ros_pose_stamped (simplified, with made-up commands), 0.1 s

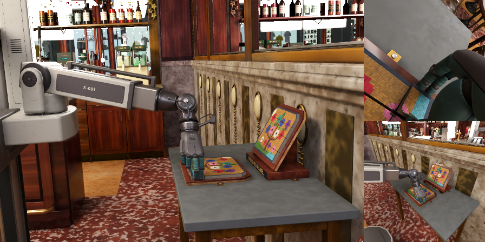R 549 -275 33, 0 18 -98, -6 -98 -18, 38, tips 16 16 122, 24 70 123, 6 70 122, -8 29 65, -17 31 57. Base. Camera 311 -1484 410, 16 97 -16, 99 -17 -4
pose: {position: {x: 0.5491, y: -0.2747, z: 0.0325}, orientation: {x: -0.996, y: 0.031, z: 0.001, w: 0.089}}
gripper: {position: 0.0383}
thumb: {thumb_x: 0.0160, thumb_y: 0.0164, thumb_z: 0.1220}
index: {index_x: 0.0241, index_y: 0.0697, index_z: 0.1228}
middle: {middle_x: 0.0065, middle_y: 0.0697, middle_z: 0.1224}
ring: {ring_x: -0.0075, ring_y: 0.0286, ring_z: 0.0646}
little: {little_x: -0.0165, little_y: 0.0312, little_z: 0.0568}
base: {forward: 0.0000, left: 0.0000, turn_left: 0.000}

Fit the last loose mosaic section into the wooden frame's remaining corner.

pose: {position: {x: 0.5490, y: -0.2747, z: 0.0327}, orientation: {x: -0.996, y: 0.031, z: 0.001, w: 0.089}}
gripper: {position: 0.0234}
thumb: {thumb_x: 0.0175, thumb_y: 0.0324, thumb_z: 0.1185}
index: {index_x: 0.0229, index_y: 0.0610, index_z: 0.1211}
middle: {middle_x: 0.0063, middle_y: 0.0625, middle_z: 0.1205}
ring: {ring_x: -0.0077, ring_y: 0.0286, ring_z: 0.0629}
little: {little_x: -0.0163, little_y: 0.0308, little_z: 0.0573}
base: {forward: 0.0001, left: 0.0001, turn_left: 0.000}
